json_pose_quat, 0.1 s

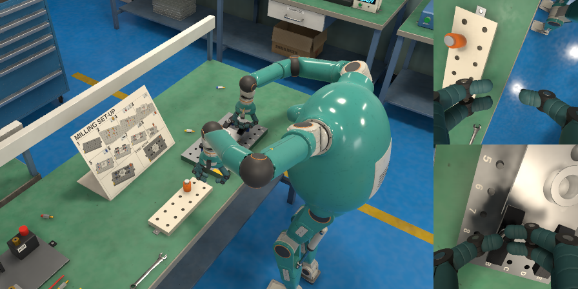R 401 -27 75, 2 1 -100, 91 41 3, 3, tips 0 -12 129, 12 7 129, -12 8 130. L 278 401 164, 1 0 -100, -95 -30 -1, 30, tips 0 24 130, 12 -23 131, -12 -23 131. Base. Camera -353 1303 1311, 42 -62 -66, -82 -57 1
{"right": {"position": [0.401, -0.027, 0.075], "rotation": [0.007, 0.543, 0.839, 0.011], "gripper": 0.003, "thumb": [0.000, -0.012, 0.129], "index": [0.012, 0.007, 0.129], "middle": [-0.012, 0.008, 0.130]}, "left": {"position": [0.278, 0.401, 0.164], "rotation": [0.004, -0.806, 0.592, -0.004], "gripper": 0.030, "thumb": [0.000, 0.024, 0.130], "index": [0.012, -0.023, 0.131], "middle": [-0.012, -0.023, 0.131]}, "base": [0.000, 0.000, 0.000]}

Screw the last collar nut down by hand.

{"right": {"position": [0.400, -0.026, 0.073], "rotation": [0.003, 0.628, 0.778, 0.010], "gripper": 0.000, "thumb": [0.000, -0.007, 0.126], "index": [0.012, 0.004, 0.128], "middle": [-0.012, 0.003, 0.128]}, "left": {"index": [0.012, -0.024, 0.131]}}
